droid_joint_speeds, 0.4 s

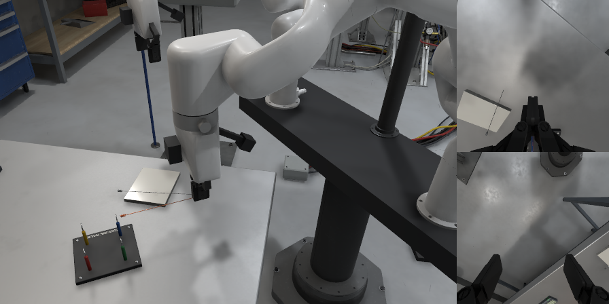R joints 106 -38 -82 103 -37 85 -149, 546 -309 178, 0 0 -100, 0 100 0, 89. L joints 28 27 -14 89 6 65 -175, 626 151 76, 0 0 -100, 15 99 0, 0. Camera 857 659 553, -41 -71 -58, -87 50 0

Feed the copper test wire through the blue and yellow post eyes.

[0.00, 0.00, 0.00, 0.00, 0.00, 0.00, 0.00, 0.00, -0.03, 0.09, 0.01, -0.14, 0.01, 0.05, -0.01, 1.00]
